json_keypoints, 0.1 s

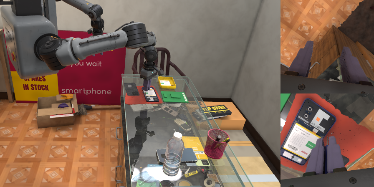R 536 -255 1032, 0 0 -100, -94 -35 0, 9. L 474 253 1061, 0 -1 -100, 100 0 0, 50. Base. Camera -258 -1244 1723, 52 69 -50, 82 -56 9
{"right": {"points": [536.0, -254.9, 1151.9, 549.6, -249.6, 1031.9, 522.4, -259.8, 1031.8]}, "left": {"points": [474.3, 253.4, 1181.4, 509.3, 252.7, 1061.4, 439.2, 252.5, 1061.4]}, "base": [0.0, 0.0, 0.000]}

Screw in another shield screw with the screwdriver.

{"right": {"points": [534.7, -254.4, 1151.9, 541.3, -246.8, 1031.9, 528.0, -261.7, 1031.9]}, "left": {"points": [474.2, 253.4, 1181.3, 509.2, 252.7, 1061.3, 439.2, 252.5, 1061.3]}}
